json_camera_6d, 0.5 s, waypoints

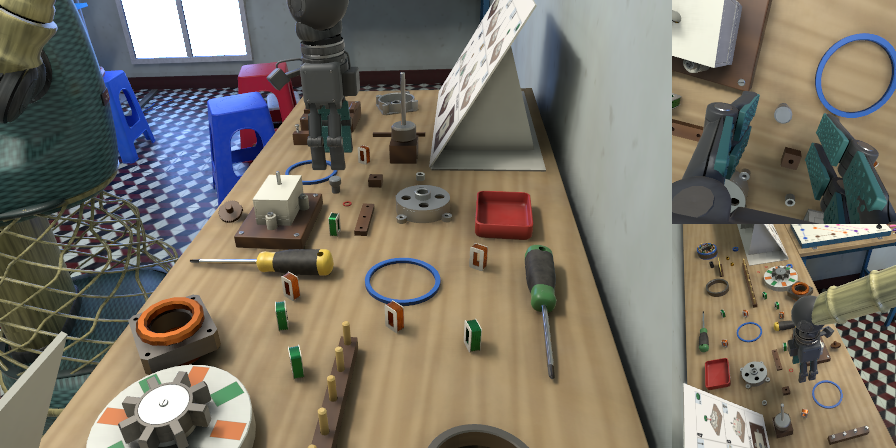R -5 -117 887, 9 86 51, 20 -52 83, 56. Camera 423, -8 -86 -51
{"arm": {"position": [-0.005, -0.117, 0.887], "rotation": [-0.977, -0.027, 0.212, 0.195, -0.517, 0.834], "gripper": 0.056}}

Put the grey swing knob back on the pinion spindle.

{"arm": {"position": [-0.003, -0.077, 0.910], "rotation": [-0.977, -0.030, 0.210, 0.195, -0.517, 0.833], "gripper": 0.034}}
